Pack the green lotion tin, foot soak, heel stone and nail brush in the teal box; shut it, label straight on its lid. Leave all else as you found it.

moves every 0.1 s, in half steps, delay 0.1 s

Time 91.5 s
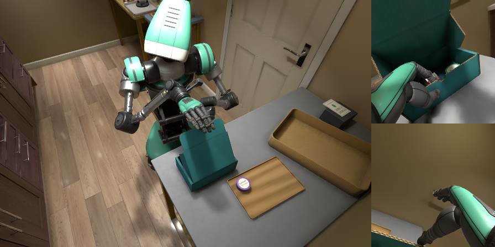C550 R520637365543563435522423440096t516489623i521606624m504606625r487607621l472604602e427681409 L519695382478590462475532591000t519461623i525447625m503452623r490457555l478458551e568710477

hold
hold
R501502498 L501506498t500486495i498506498m501505497
L501504498t500501500i500501500m500501500
Li500499500m500499500
L501498498t500501500i500499500m500498500
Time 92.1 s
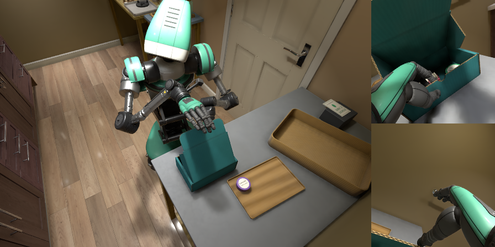C550 R520637364542564435523424440096t515488623i521606624m504606625r487607621l472604602e428680409 L519695382478590462475532591000t519462623i525446625m504452623r490457556l478458551e568710476

L497482501t500501500i500498500m500498500
L498464503t500502500i500497500m499497500
L494448513t498509500i500491500m499488501r500500503l500501503
Rt499498499 L493442526498502499500t497509500i500491500m501486501r500501504
L504434547496506495500t497506501i499493500m502489502r500502507l501502506
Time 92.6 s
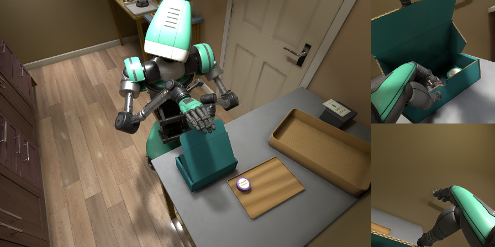C550 R520637364542564436523424440096t515487623i521606624m504606625r487607621l472604602e428680409 L519689382478590462475532591008t518467624i525441625m503446623r490457556l478459552e567708474

R498502503 L521432565493514493500r500501504l501501503
R493510515 L549430565489520491500m502498500r500499503l500500503
R487524529t499499500 L573436557487526490500m502499500r500500502l500500502
R480544544t499500500 L594448539486530492500m501499500
R476560551 L607464521487534494500l501500501
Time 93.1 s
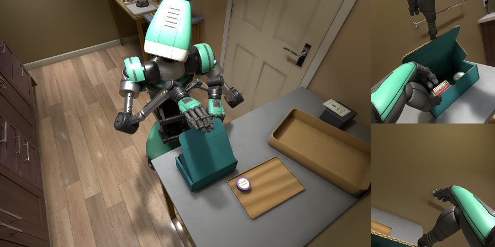C550 R519639367542564436523424440096t515488623i521606624m504606625r487607621l472604602e426682410 L527673396479588458489540591024t516473625i524434625m506435625r490458563l478460558e575704478

R476572551t500500499e454546521 L612484494486534496500r500501501l501500501
R477578545e452544525 L608500470486534496500
R481584538t501498499e455544527 L592514439489532495500r500501501
R487588529503500502500 L572522417491528495500r500501501l500501501
R495586520510498504500t501498500 L550524399491524495500r500500501
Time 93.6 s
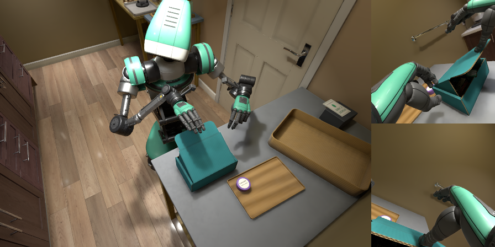C550 R513656379542563435523423440096t515491623i521606624m504606625r487607621l472604602e415693415 L552669393470585456517550585024t516473625i524434625m506434625r490460565l479460559e584703489

R502584513515498507500t501499500 L534522392491520492500
R509574505518498509500t501500500 L524518388490520489500
R513562498521498511500t501501500e505508503 L520514390490520489500
R516538493524498510500t501501500e519494493 L507512401492518490500
R517508492526498511500 L488510417494516491500
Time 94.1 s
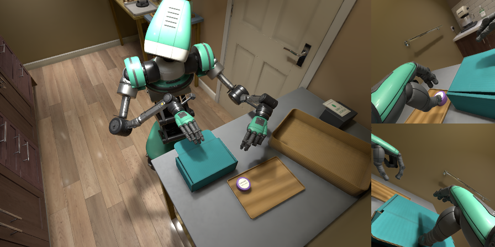C550 R513676382539573444528433431096t515492623i521606624m504606625r487607621l472604602e412701419 L562674366467584456536554576024t516473625i524434625m506434625r490460566l478461560e578694472

R518470490529498513500 L455510432494510494500
R519440488531498514500 L429514440
R524424484531498514500t501500501 L418520447
R525424478533498515500 L422520455
R524434472533498515500t501500500 L437520466
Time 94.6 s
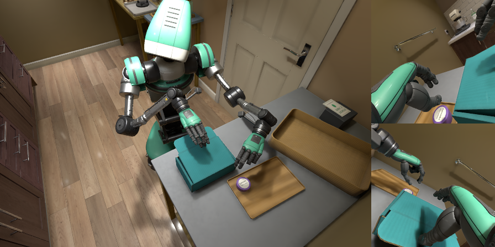C550 R518670379530589466536456418096t516493623i521606624m504606625r487607621l472604602e426691413 L551677349466583456544555571024t516473625i524434625m506434625r490460566l478461560e568686459

R520446472534498517500 L452518475
R514458478534498517500t499496499e544420490 L472512488
R508464486533498515500t499495499e527416491
R501470498531498514500e516422493
R498476508529498513500t499498500e513434498 L500500500
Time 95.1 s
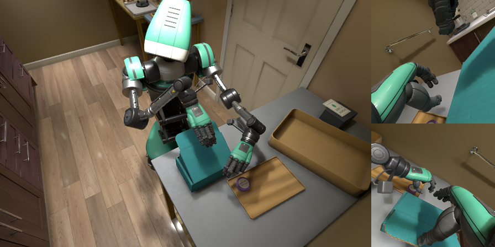C550 R522657375516599495542488410096t516490623i521606624m504606625r487607621l472604602e441670409 L541681343466583456544555571024t516473625i524434625m506434625r490460566l478461560e563686456

R496482510523498509500e509450501
R498486508515498507500e506464501
R497494505507500504500
R499496502503500502500
hold
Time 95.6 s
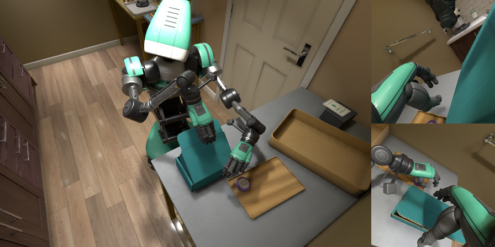C550 R521653377507599512543508410096t515488623i521606624m504606625r487607621l472604602e443659409 L541681343466583456544555571024t516473625i524434625m506434625r490460566l478461560e562686456

hold
R499500502
L501506503
L502520501500498500500
R503506495502500501500 L503534502
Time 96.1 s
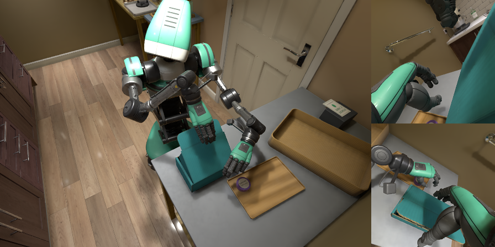C550 R521653377507599513543508410096t515488623i521606624m504606625r487607621l472604602e443659409 L541681343466583456544555571024t516473625i524434625m506434625r490460566l478461560e562687456

R508516484503500502500e496490500 L500536504
R512524477505498503500e496484500 L498532508
R509522477e494486499 L494522510
R506520487498500499500e489502498 L495514509
R498520499490502494500 L496506507
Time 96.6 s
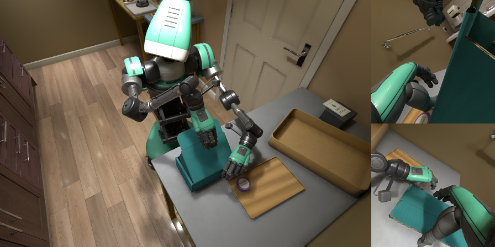C550 R523657373505599515544512411096t515488623i521606624m504606625r487607621l472604602e443657409 L541689344467583455543555571023t515472624i524434625m506434625r490460566l478461560e563692459

R494526510482502491500
R488536516477502488500t500505502 Lt503504500
R490544517473502486500t500508503 Lt504505501
R492550514470504484500t500511504 Lt504506501
R495552504467504485500t500515506 Lt505507501
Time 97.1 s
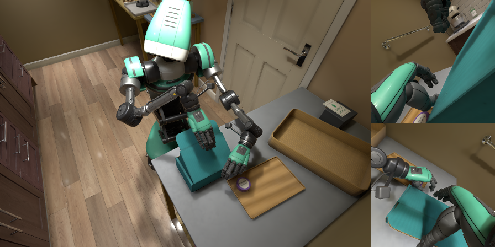C550 R521664376514599501543495410096t515478619i521606624m504606625r487607621l472604602e433666407 L541689345467583456544555571020t512469623i524434625m506434625r490460566l478461560e563692459

R502556489466504483500t501520508 Lt506508501
R511554474464504482500t501525509 Lt508509502
R521550459462504481500t504530511 Lt510511502
R529538450462504481500t508538515 Lt514513503
R531526446464504482500t509533510e488528509 Lt515512502
